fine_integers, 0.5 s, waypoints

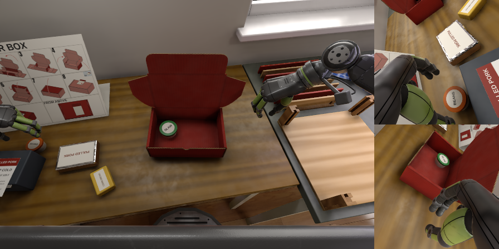R 434 -250 944, -1 0 -100, 4 100 0, 21, tips 15 28 124, 24 64 125, 7 65 125, -10 40 66, -21 39 60. L 384 543 889, 0 -1 -100, -21 98 -1, 80, tips 15 1 125, 24 -94 126, 6 -95 125, -10 -40 66, -22 -39 59. Base. Head 0 57. Camera 92 1 1407, 54 0 -84, 0 -100 0
43428,-25033,94386,-551,-31341,50,2114,1499,2848,12408,2360,6441,12517,669,6483,12528,-1005,4009,6608,-2118,3908,5987,38356,54316,88894,-3273,31226,-122,8047,1507,106,12455,2392,-9414,12573,621,-9468,12546,-1004,-4033,6576,-2161,-3933,5928,0,0,0,-18,9988

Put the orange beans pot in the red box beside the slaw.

43463,-25005,94375,-552,-31346,48,2102,1495,2877,12402,2386,6378,12496,667,6463,12578,-1011,4000,6591,-2093,3909,5990,38347,53877,82576,-3278,31218,-116,6690,1508,-614,12453,2390,-8839,12570,618,-8562,12546,-1006,-4026,6526,-2136,-3936,5933,-2,6,-2,-19,9982
